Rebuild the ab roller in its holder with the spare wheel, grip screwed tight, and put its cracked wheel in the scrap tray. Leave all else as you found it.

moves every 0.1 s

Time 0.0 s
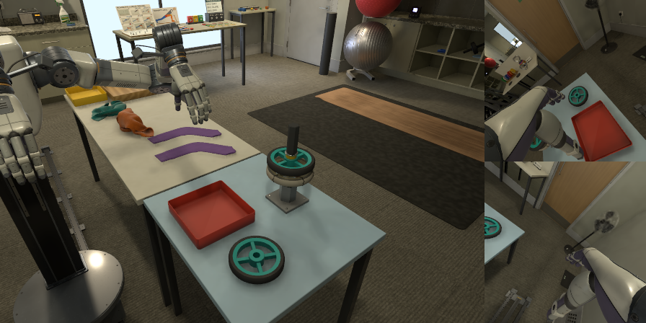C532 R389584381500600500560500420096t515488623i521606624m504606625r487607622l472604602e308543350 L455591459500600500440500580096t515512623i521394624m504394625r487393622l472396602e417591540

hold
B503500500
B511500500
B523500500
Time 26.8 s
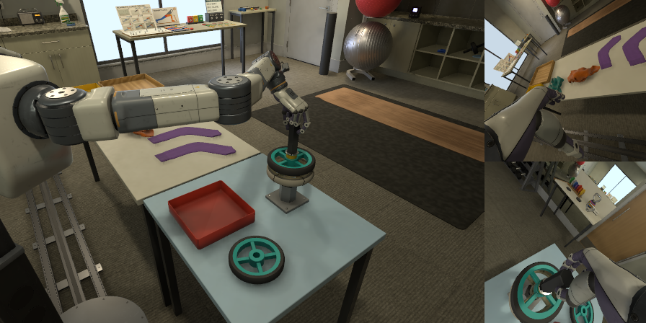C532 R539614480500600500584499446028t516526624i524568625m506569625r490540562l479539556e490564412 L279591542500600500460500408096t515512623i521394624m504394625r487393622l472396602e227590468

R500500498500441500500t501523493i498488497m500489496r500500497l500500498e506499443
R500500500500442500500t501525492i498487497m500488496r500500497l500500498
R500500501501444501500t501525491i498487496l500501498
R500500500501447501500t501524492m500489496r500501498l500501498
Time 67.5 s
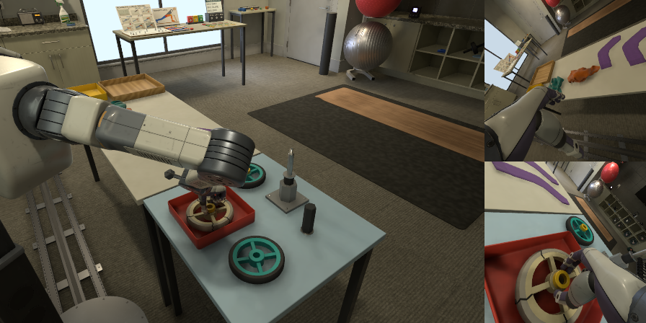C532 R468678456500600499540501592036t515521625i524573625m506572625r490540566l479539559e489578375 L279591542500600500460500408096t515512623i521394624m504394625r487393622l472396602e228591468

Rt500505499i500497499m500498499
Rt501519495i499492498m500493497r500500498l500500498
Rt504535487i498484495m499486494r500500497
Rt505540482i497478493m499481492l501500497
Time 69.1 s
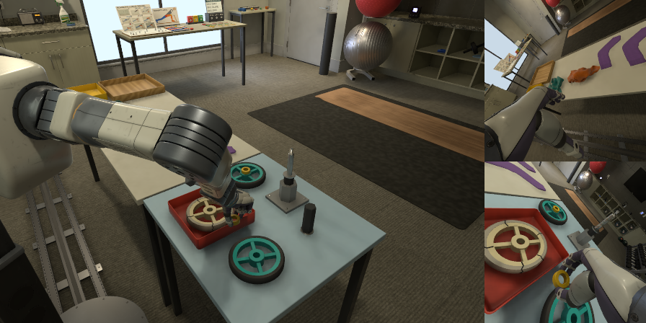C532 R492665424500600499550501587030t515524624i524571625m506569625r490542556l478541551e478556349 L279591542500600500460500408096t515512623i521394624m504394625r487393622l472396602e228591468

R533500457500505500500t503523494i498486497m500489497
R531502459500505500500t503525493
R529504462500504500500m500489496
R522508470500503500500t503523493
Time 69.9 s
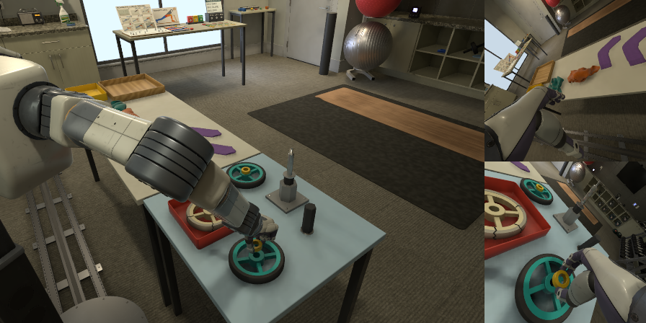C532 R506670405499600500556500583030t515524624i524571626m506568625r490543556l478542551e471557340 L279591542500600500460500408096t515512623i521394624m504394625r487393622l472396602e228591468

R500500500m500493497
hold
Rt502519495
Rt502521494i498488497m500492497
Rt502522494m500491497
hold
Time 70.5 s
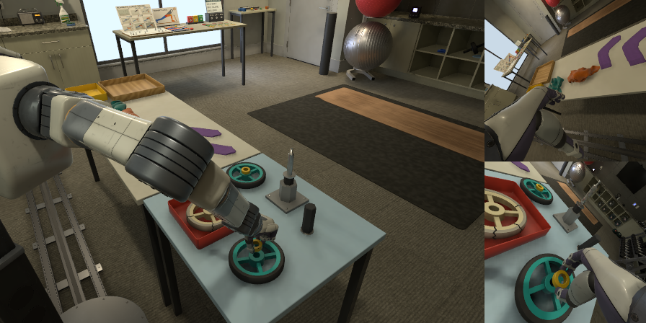C532 R506670405500600500556500583030t515524624i524570625m506568625r490543556l478542551e471557340 L279591542500600500460500408096t515512623i521394624m504394625r487393622l472396602e228591468

R500501500
R501508501
R503514501501499499500
R503516501
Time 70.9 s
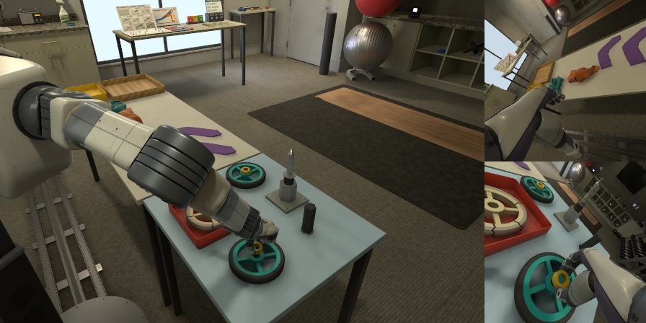C532 R507674405500600501555499584030t515524624i524570625m506568625r490543556l478542551e471560340 L279591542500600500460500408096t515512623i521394624m504394625r487393622l472396602e228591468

R501515500
R499512500
R499509500t502516496i498491498m500493498
R500505500t500506499i499497499m500498499
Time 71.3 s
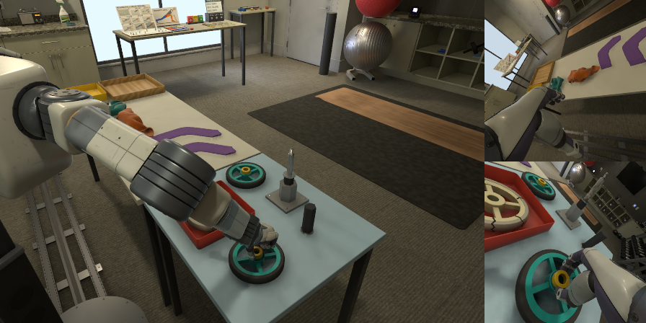C532 R507679405500600501555499584031t515524624i524571625m506569625r490543556l478542551e471566340 L279591542500600500460500408096t515512623i521394624m504394625r487393622l472396602e228591468

R500502500500499500500t500499500i500501500m500501500
Rt500497500i500503500m500503500
R500500500500500500500t500495500i500505500m500505500
Rt500486500i500514500m500514500r500498504l500499501
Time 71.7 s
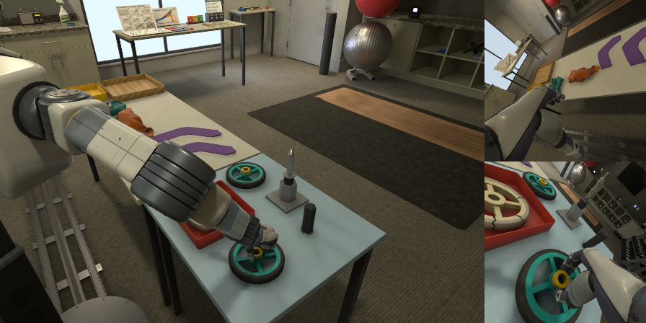C532 R507679405500600501554499584040t515520625i524575625m506573625r490543556l478541551e471566340 L279591542500600500460500408096t515512623i521394624m504394625r487393622l472396602e228591468

Rt500488500i500510500m500512500l501498505
Rt500493500i500505500r500498507l500499504
Rr500500504l500499503
Rr500500502l500500502
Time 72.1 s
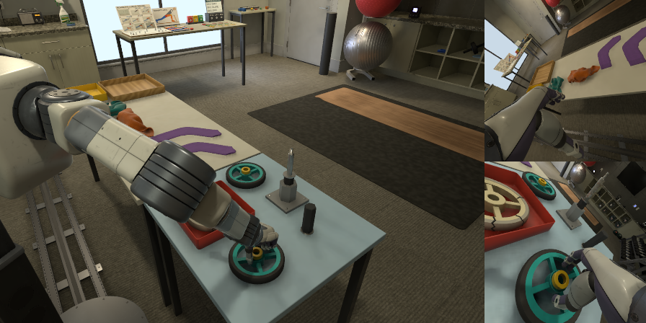C532 R507679406500600501554499584059t515510625i524583625m506584625r490541562l478540556e471566340 L279591542500600500460500408096t515512623i521394624m504394625r487393622l472396602e228591468

R500501500r500500502
R500505501l501500502
R500510502t500506500i500494500m500495501r500499503l501499503
R501511502t500512500i500488500m500489501
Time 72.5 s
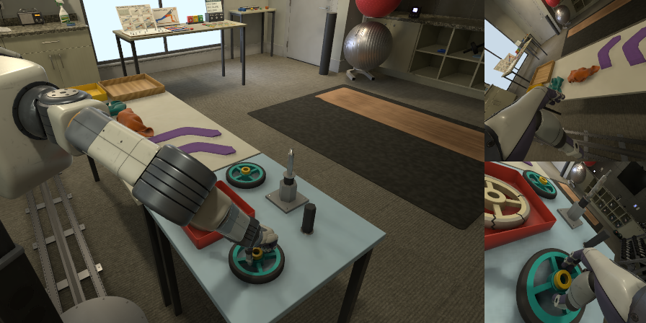C532 R507682406500600501554499584053t515513625i524580626m506581625r490540565l479539559e472568340 L279591542500600500460500408096t515512623i521394624m504394625r487393622l472396602e228591468

R500509501i500489500m500488500
Rt500504499i500498499m500498499
Rt502518496i499494498m500495497r500500498l500501498
R500501499t504535489i498485496m500487495r500500497l500500497
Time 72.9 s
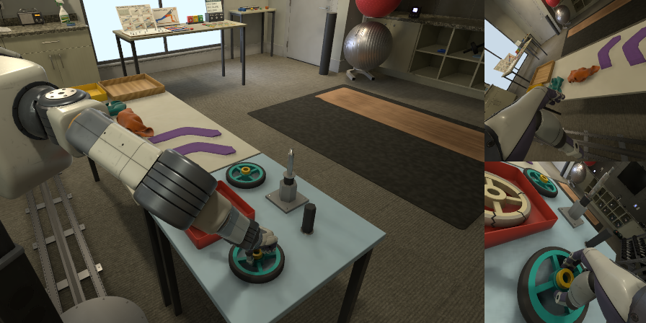C532 R507683406500600501554499584042t515519624i524576625m506575624r490540565l479539558e472570340 L279591542500600500460500408096t515512623i521394624m504394625r487393622l472396602e228591468

Rt505542484i498479494m500481493l501500497
Rt504540485i498478495r500500497l501501497
R500495500500503500500t504542483i497474493m499478492r500500497l501501498
R500486500500507500500t504540485i497476494m499479493l500500498
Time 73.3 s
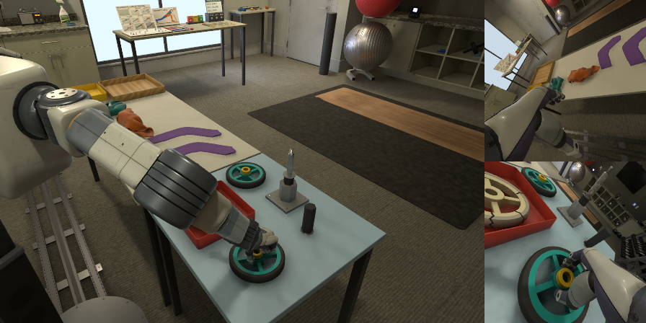C532 R507682406500600501557499582040t515520624i524575625m506575624r491540561l479540555e472570340 L279591542500600500460500408096t515512623i521394624m504394625r487393622l472396602e228591468

R500474501500512500500t504537487i497478495m499481494r500500497l500500498
R500464500499516500500t503534489i498482496m500484495l500500498
R499458500499519500500t503529492i498484497m500487497r499501497l500501498
R500456501500520500500t502525493i498486497m500488497
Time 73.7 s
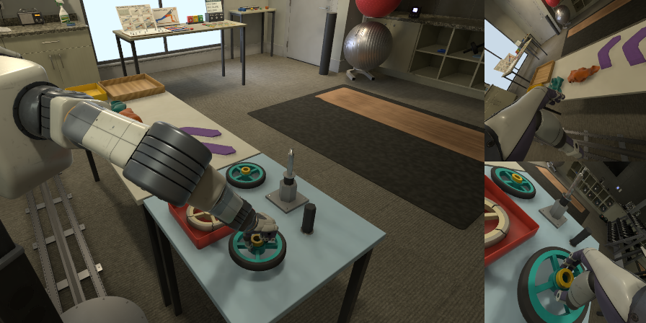C532 R507667406500600500575500567040t515520624i524575625m506575625r490541558l479540552e470558339 L279591542500600500460500408096t515512623i521394624m504394625r487393622l472396602e228591468

R503455506500518500500t502522495i498487498m500489498l500501499
R506453513500517500500t502520496i498488498m500490498r500501499l500501499
R510455524500512501500
R514460534500506501500r500501499l500501499e507493511
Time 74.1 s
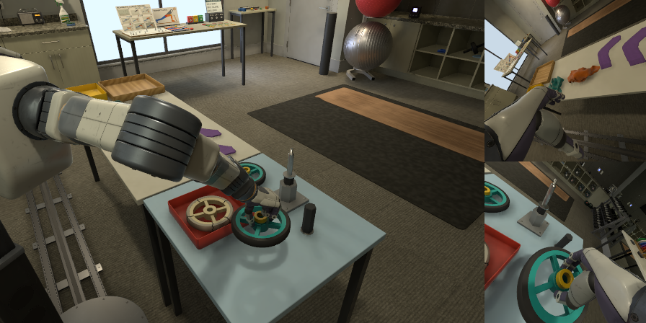C532 R509651411500600500586500551041t515518624i524574625m506574625r490541557l478541551e468548339 L279591542500600500460500408096t515512623i521394624m504394625r487393622l472396602e228591468

R517466542t502522495r500502499
R519469544t502524494i498488497m500490497
R520469543501499499500t503525494i498487497
R520468543501498499500t503526493i498486497m500489496
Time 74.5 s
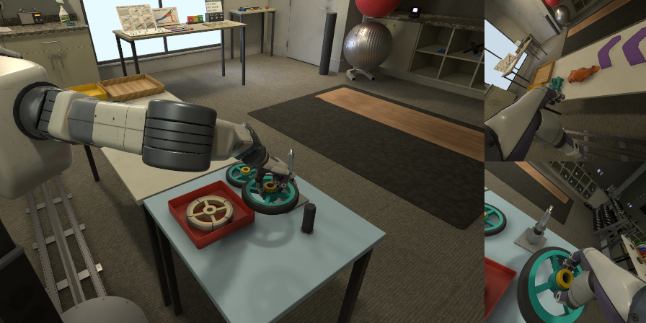C532 R518636430500600500586500550041t515519624i524574625m506574625r490543556l478542551e474550345 L279591542500600500460500408096t515512623i521394624m504394625r487393622l472396602e228591468

R519469543t503528492i499485497m500488496
R519469544500499500500
R520472545500499500500t502529492
R520476546t502528492
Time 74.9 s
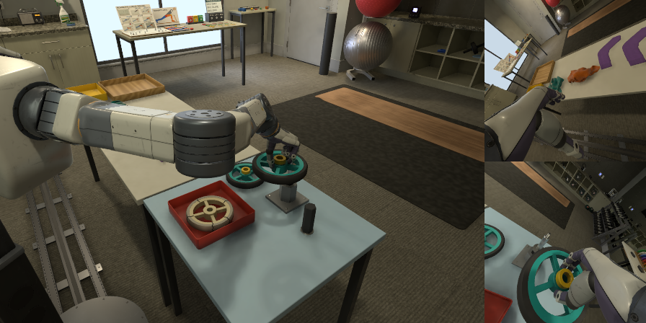C532 R525626446499600499586501552040t515519624i525574625m507574625r490543556l478542551e482558355 L279591542500600500460500408096t515512623i521394624m504394625r487393622l472396602e228591468

R521484548500499499500t502527493
R522493550500498499500t503526493
R522500550
R521502548t502525494i498486497m499489497e511521548
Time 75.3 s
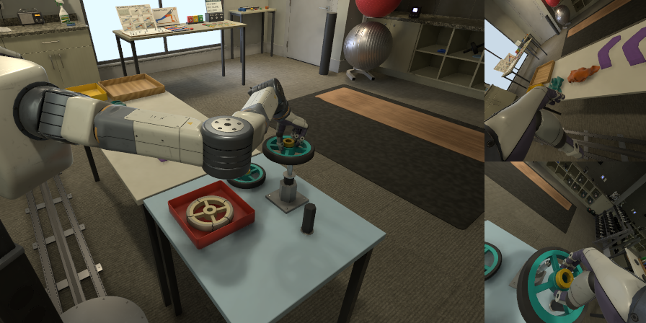C532 R535622469499600499584501554041t516519624i525574625m507574625r490543556l478542551e489571374 L279591542500600500460500408096t515512623i521394624m504394625r487393622l472396602e228591468

R517502540501499499500i498487497e507516542
R513500529501499499500t502524494e504510532
R507501516m500490497
R503499506
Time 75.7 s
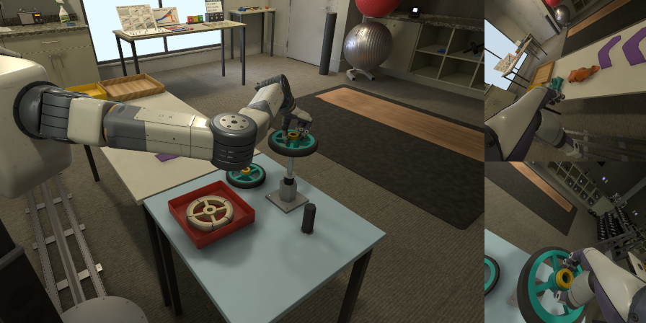C532 R539623480499600500584501554041t516519624i524575625m506574625r490543556l478542551e491576387 L279591542500600500460500408096t515512623i521394624m504394625r487393622l472396602e228591468

hold
hold
hold
R499507500
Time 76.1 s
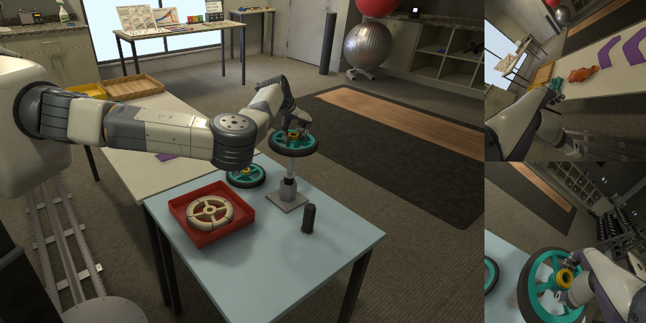C532 R540623480500600500584500554041t516519624i524575625m506574625r490543556l478542551e491576388 L279591542500600500460500408096t515512623i521394624m504394625r487393622l472396602e228591468

R498515500
R498521500
R499522500
R500526500
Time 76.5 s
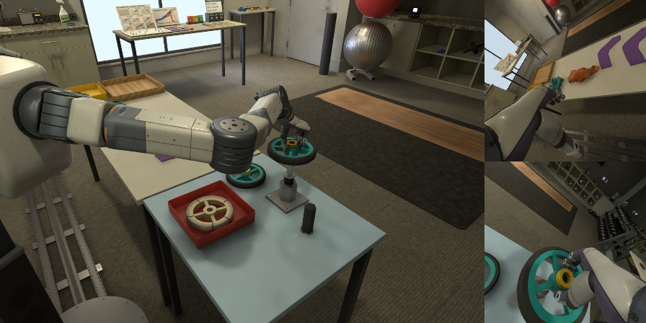C532 R539631480500600500584500554041t516519624i524575625m506574625r490543556l478542551e491578388 L279591542500600500460500408096t515512623i521394624m504394625r487393622l472396602e228591468

R500528500
R500532500
R499532500
R499531500
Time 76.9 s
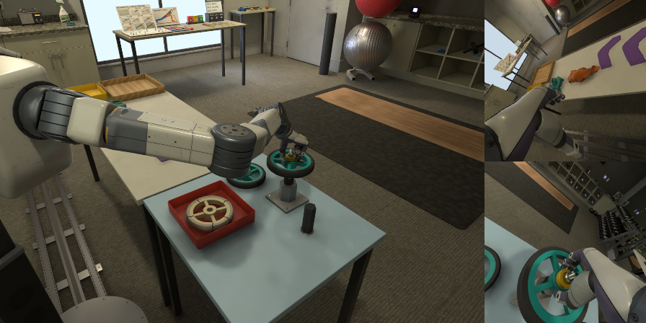C532 R539646480500600500584500554041t516519624i524575625m506574625r490543556l478542551e490582389 L279591542500600500460500408096t515512623i521394624m504394625r487393622l472396602e228591468

R500526499t501525494i498486497m500489497
R500519500
R500511500
R500504500
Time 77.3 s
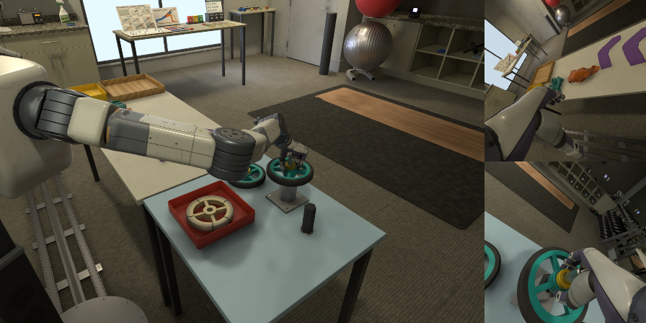C532 R539653480500600500584500554041t515519624i524574625m506574625r490543556l478542551e490585390 L279591542500600500460500408096t515512623i521394624m504394625r487393622l472396602e228591468

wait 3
R500501500t501513498i499493499m500495499
Rt500500501i500499500m500499500
Rt500498500i500502500m500502500
Rt500497500i500505500m500504500
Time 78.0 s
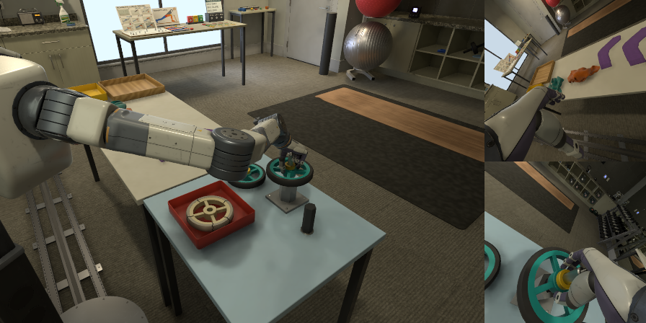C532 R539653480500600500584500554045t515516625i524576625m506576625r490543556l478542551e490585391 L279591542500600500460500408096t515512623i521394624m504394625r487393622l472396602e228591468

Rt500493499i500508500m500508500r500499502l500499501
R500499500i500506500r500497503l501497503
R500487500t500497500i500502500m500503500r500499505l500499504
R500472500r500499503l500499503
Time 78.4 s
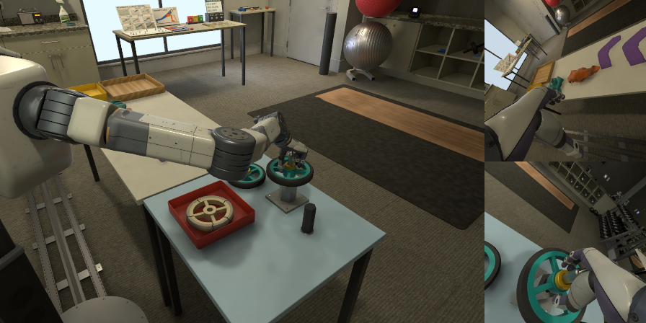C532 R539650480500600500584500554057t514510624i524582625m506582625r490541560l478540554e490584390 L279591542500600500460500408096t515512623i521394624m504394625r487393622l472396602e228591468

R500457500t501502500r500500502l500499505
R499448501t501500500i500501500m500501500r500500502
R494448505500502500500r500500502l501500504e503483499
R487456512500505500500t500499500r500500502l501500502
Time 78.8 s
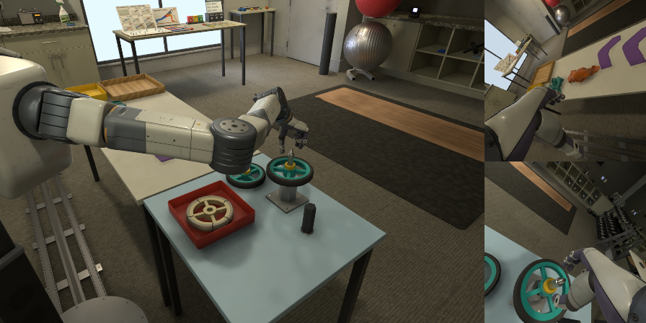C532 R538632480500600500585500553057t515511624i524582625m506583625r490541562l478539558e491578388 L279591542500600500460500408096t515512623i521394624m504394625r487393622l472396602e228591468

R475474524500510500500r500500502
R465493534500514500500r500500502
R460508539499516500500r500500502
R460515538499517500500
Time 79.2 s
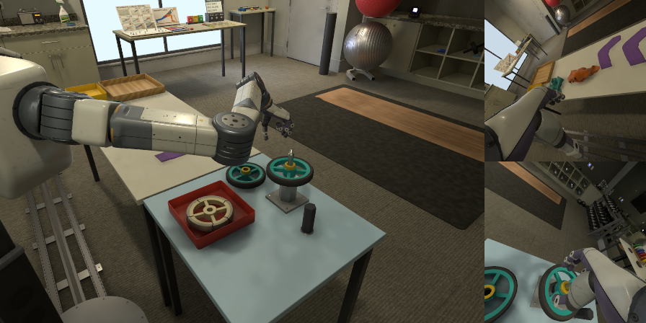C532 R526626492500600500593500538057t515511624i524583625m506583625r490541565l479539559e491581400 L279591542500600500460500408096t515512623i521394624m504394625r487393622l472396602e228591468

R463525534500518500500r500499501
R467533530500518500500
R471541527500517500500
R473544525500516500500e481522541
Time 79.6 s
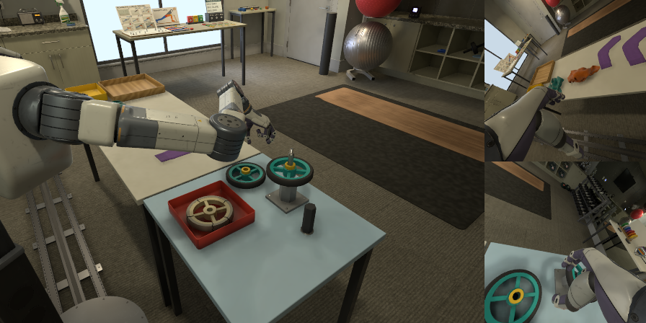C532 R512639505500600500599500513057t515511624i524583625m506583625r490540566l479539559e485589418 L279591542500600500460500408096t515512623i521394624m504394625r487393622l472396602e228591468

R474546524500516500500e478521540
R475545523500515500500e475521539
R479547519500512500500e475520533
R485546513500509500500
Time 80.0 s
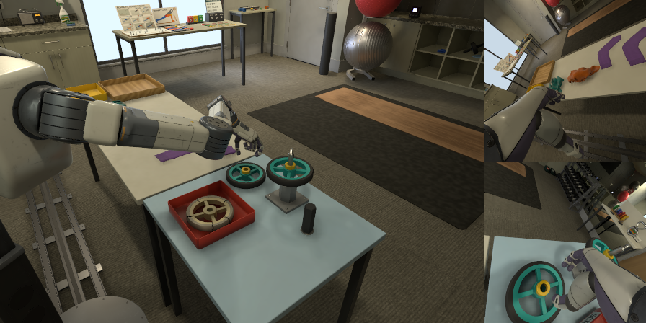C532 R501661515500600500600500491057t515511624i524583625m506583625r490540566l479539559e476598433 L279591542500600500460500408096t515512623i521394624m504394625r487393622l472396602e228591468

R493537507500505500500
R498524503
R500512500
hold
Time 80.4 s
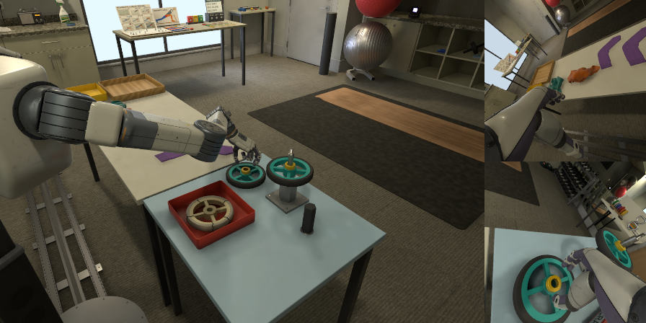C532 R500670516500600500599500488057t515511624i524583625m506583625r490540566l479539559e470603438 L279591542500600500460500408096t515512623i521394624m504394625r487393622l472396602e228591468

R500500500
hold
hold
R500508500500501500500
R500516499
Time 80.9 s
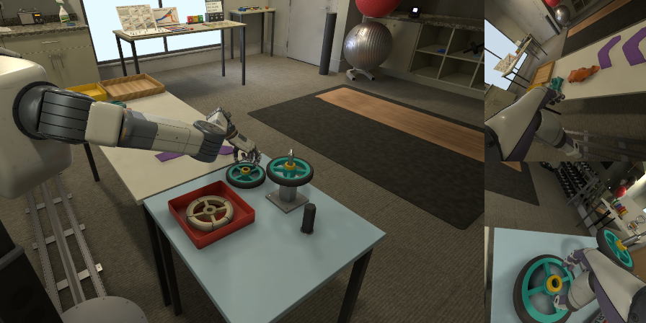C532 R500672516500600500599500487057t515511624i524583625m506583625r490540566l479539559e470603438 L279591542500600500460500408096t515512623i521394624m504394625r487393622l472396602e228591468

R500523500
R501523500
R500520500
R500516499t500506500i500494500m500494500
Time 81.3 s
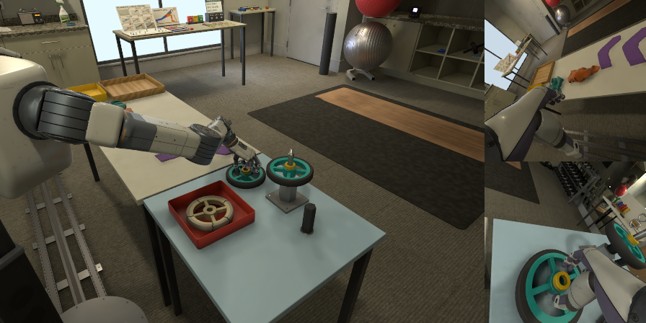C532 R500680516500600500599500487057t515511624i524583625m506583625r490540566l479539559e467607440 L279591542500600500460500408096t515512623i521394624m504394625r487393622l472396602e228591468

R500512500t500512500i500488500m500488500
R500509500t500505500i499498500m500498500
R500505500t501518497i499492499m500493498r500501498l500501498
Rt503534490i498485496m500486495r500500497l500500497
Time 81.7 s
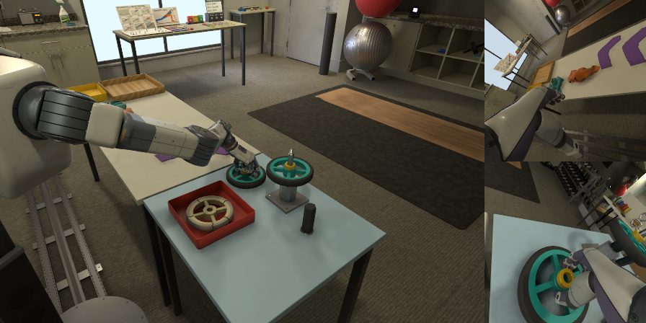C532 R500683516500600500599500487042t515519624i524576625m506576625r490540564l479539558e465608441 L279591542500600500460500408096t515512623i521394624m504394625r487393622l472396602e228591468

Rt504543483i498478494m499479493l501500497
Ri498478494r500500497l501501497
Rt505543483i498475494m499478493r500500497l501501498
R500494500t504540485i498477494m500479493r500500497l500500498
R500482500t504536487i498479495m500481494r500500497l500500498
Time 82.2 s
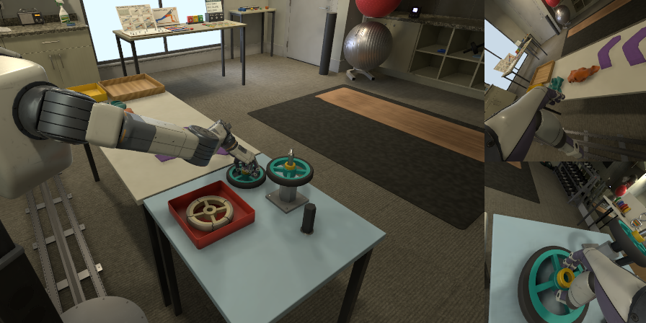C532 R500683516500600500599500487040t515521624i524575625m505575625r491540561l479540555e465608440 L279591542500600500460500408096t515512623i521394624m504394625r487393622l472396602e228591468

R501466501t503531490i498483496m500485495l500500498
R501452501t502526492i498486497m500487496r500501497l500501498e518480493
R500445500t502522494i498488498m500489497l500501498
R499442500t501520495m500490497
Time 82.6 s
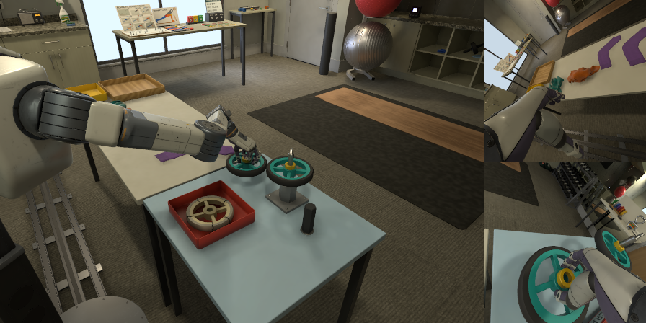C532 R500669516500600500599500487040t515520624i524575625m506575625r491541557l479540552e471601437 L279591542500600500460500408096t515512623i521394624m504394625r487393622l472396602e228591468

R499444500t501520496i499489498m500490498r499501499l500501499
R500444501t502522495i499488498m500489497
R501444500t502526494i498486498m500488497r499502499e510477500
R500444499t502527493i498486497e509477501
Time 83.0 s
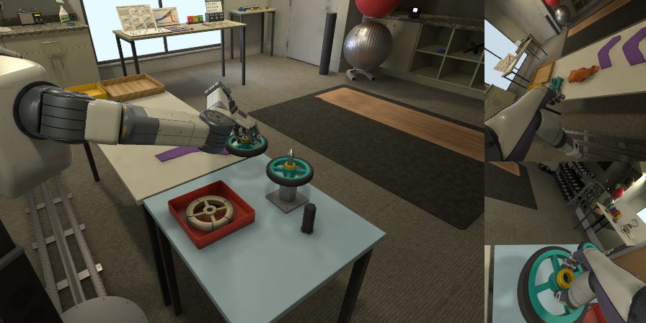C532 R500643516500600500599500487041t515519624i524575626m506575625r490542556l478542551e476593436 L279591542500600500460500408096t515512623i521394624m504394625r487393622l472396602e228591468

R505447495t502528492i498485497m500487496e510477497
R512450489e512478492
R523461479t502527493i499486497e515481482
R532477470
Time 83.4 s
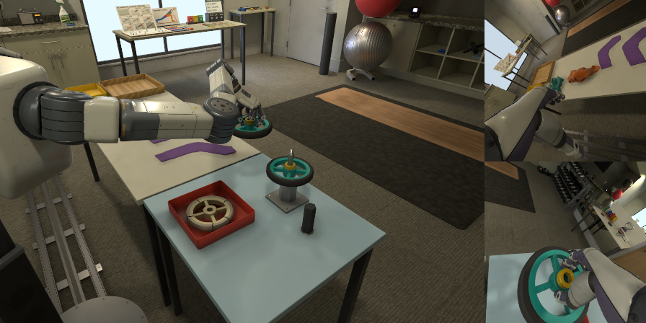C532 R505623512500600500599500487041t515519624i524575626m506575625r490543556l478542551e481585432 L279591542500600500460500408096t515512623i521394624m504394625r487393622l472396602e228591468

R538491464
R540499462t502526493m500488496
R540501463
R540502463t502525494i498487497
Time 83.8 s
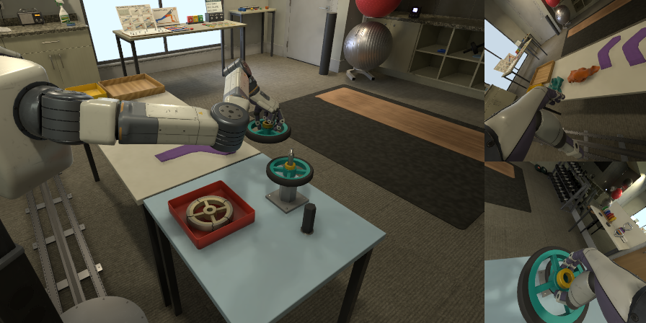C532 R521622497500600500599500487041t515519624i524575626m506575625r490543556l478542551e487583417 L279591542500600500460500408096t515512623i521394624m504394625r487393622l472396602e228591468

R539501464e509492468
R536501465
R531500470
R523501478
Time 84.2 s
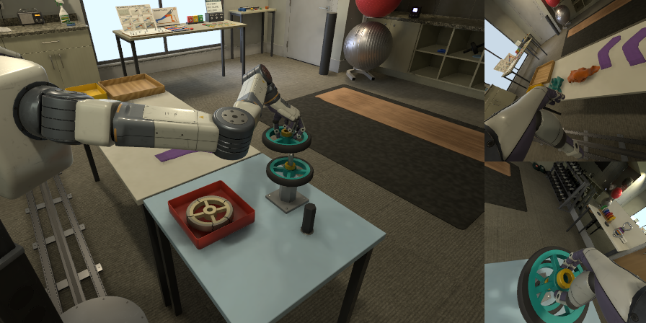C532 R536622483500600500599500487041t515519624i524575625m506574625r490543556l478542551e490580405 L279591542500600500460500408096t515512623i521394624m504394625r487393622l472396602e228591468

R513500488t503526493
hold
hold
Rt503528493i498486497
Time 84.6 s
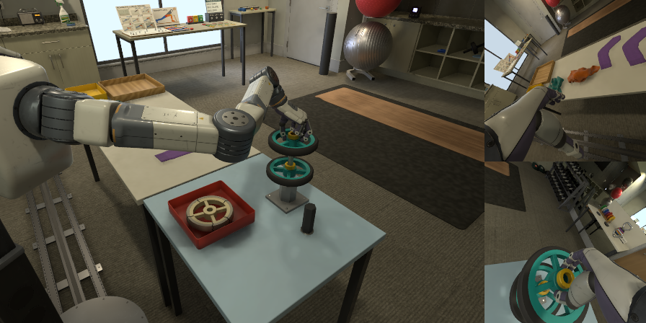C532 R539623480500600500599500487041t515519624i524575625m506574625r490543556l478542551e490580403 L279591542500600500460500408096t515512623i521394624m504394625r487393622l472396602e228591468

hold
R500500500
R499506500
R499513499
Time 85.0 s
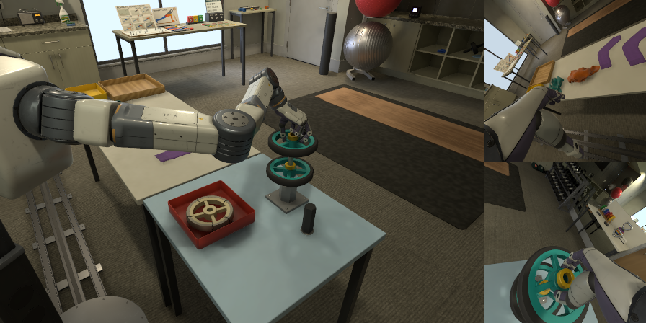C532 R539624480500600500599500487041t515519624i524575625m506574625r490543556l478542551e490580403 L279591542500600500460500408096t515512623i521394624m504394625r487393622l472396602e228591468

R499518499
R500520500
R500522500
R500523500
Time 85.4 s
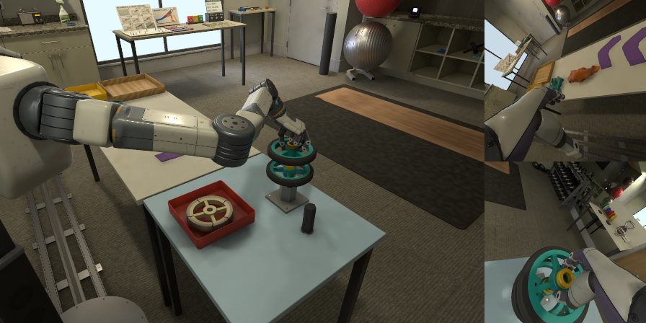C532 R539633480500600500599500487041t515519624i524575625m506574625r490543556l478542551e490583403 L279591542500600500460500408096t515512623i521394624m504394625r487393622l472396602e228591468

R500523500
R500520500
R500515500t502527493
R499509500
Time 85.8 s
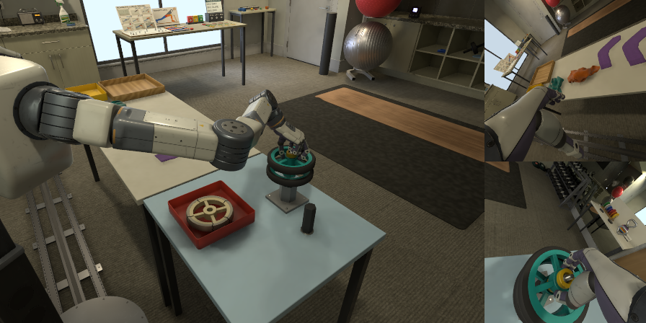C532 R539641480500600500599500487041t515519624i524575625m506574625r490543556l478542551e489586403 L279591542500600500460500408096t515512623i521394624m504394625r487393622l472396602e228591468

R499504500
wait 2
R500500500t501514498i499493499m500494499
Rt500501500i500499500m500499500
Rt500498500i500502500m500502500
Rt500496500i500504500m500504500
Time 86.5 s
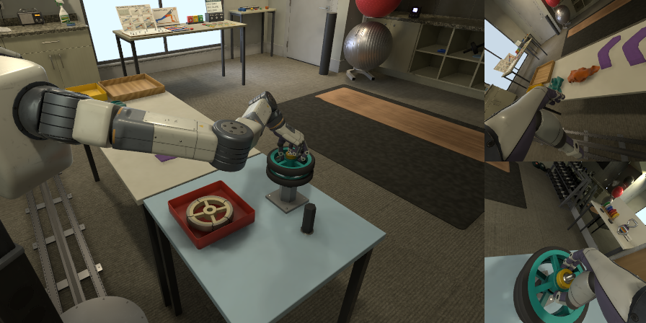C532 R539642480500600500599500487043t515517625i524576626m506575625r490543556l478542551e489587403 L279591542500600500460500408096t515512623i521394624m504394625r487393622l472396602e228591468

Rt500493500i500508500m500508500r500499502l500499501
R500498500i500506500r501497503l501497503
R500487500t500497500i500502500m500503500r500498506l501498505
R500474499t500504500i500495500m500496500r500499509l501499507e503488498
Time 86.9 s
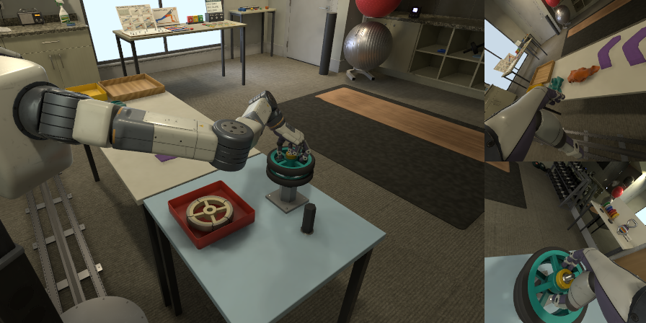C532 R539641480500600500599500487057t515511625i524583626m506583625r490541558l479539553e489586403 L279591542500600500460500408096t515512623i521394624m504394625r487393622l472396602e228591468

R501461496500498500500t500512499i499495500m500495499r500500506l500500505
R502457492500495500500t500504500i500497500m500496500r500500504l500500503
R505470482500489500500t501512498i499494499m500494499r500501500l500501500
R508488473500484500500t500497500i500499500m500500501r500500501l500500501
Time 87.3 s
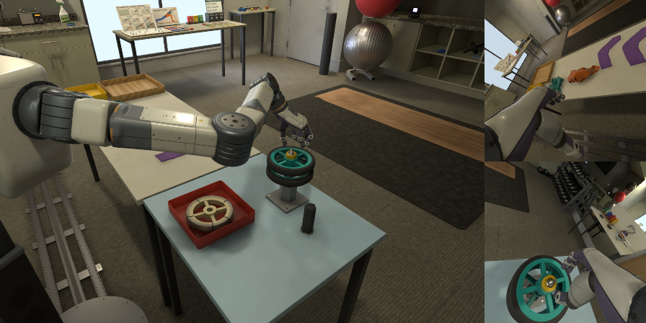C532 R540625476500600500600500495042t515519624i523577625m506577625r490540566l479539559e491580397 L279591542500600500460500408096t515512623i521394624m504394625r487393622l472396602e228591468

R510499468500481500500i500501500
R510502468500480500500
R510503470500480500500m500501500
R509503472500481500500
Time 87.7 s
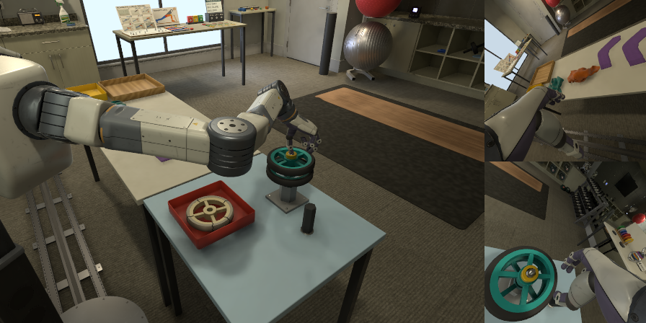C532 R544625465501600500598500519046t515516624i523578625m506578626r490540566l478539560e490574380 L279591542500600500460500408096t515512623i521394624m504394625r487393622l472396602e228591468

R508505474500481500500
R507507476500480500500
R507510479500480500500
R506511482500481500500
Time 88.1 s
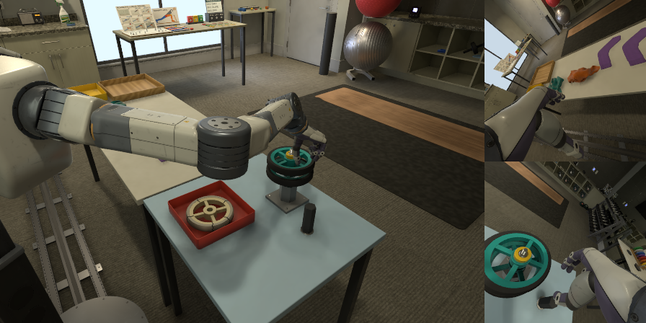C532 R547628454501600500587500549047t515516624i523578625m506578626r490540566l478539560e488568368 L279591542500600500460500408096t515512623i521394624m504394625r487393622l472396602e228591468

R505513484500480500500
R504514485500480501500
R504515487500480501500
R504516488500480500500
